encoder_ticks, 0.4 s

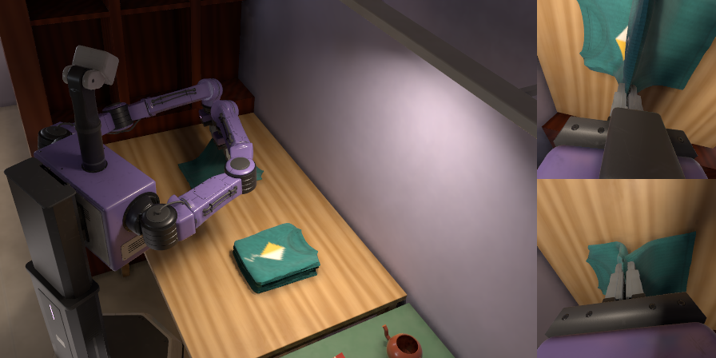R joints 95 9 87 67 -58 -108 25, 590 -9 905, 13 -6 -99, -91 39 -14, 8. L joints 76 18 120 63 -75 -121 -35, 650 127 907, 13 -6 -99, -91 39 -14, 7. Torso joints 672. Base. Camera -555 -1061 2119, 61 46 -64, 65 -75 8
3127,2155,3039,2813,1384,824,2337,8,2914,2258,3418,2761,1200,667,1653,7,672,0,0,2048

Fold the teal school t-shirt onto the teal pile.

3169,2139,3042,2764,1384,800,2312,6,2964,2217,3433,2691,1172,695,1608,5,672,0,0,2048
